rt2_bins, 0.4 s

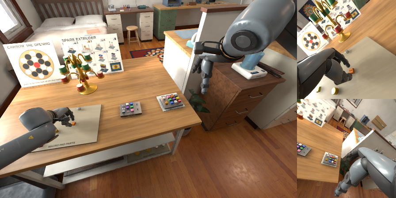R 493 -154 1142, 0 0 -100, 100 0 0, 96, tips 17 -13 122, 29 106 124, 6 107 125, -18 107 121. L 474 457 839, 4 1 -100, -95 -32 -4, 9, tips 17 -29 123, 25 -65 125, 6 -44 75, -13 -40 66. Camera 130 6 1405, 69 5 -72, 7 -100 0

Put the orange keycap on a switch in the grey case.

0 128 128 128 128 128 128 0 128 128 128 128 128 128 128 128 128 128 128 128 131 129 121 128 128 124 230 128 128 128 128 128 128 128 128 128 128 128 128
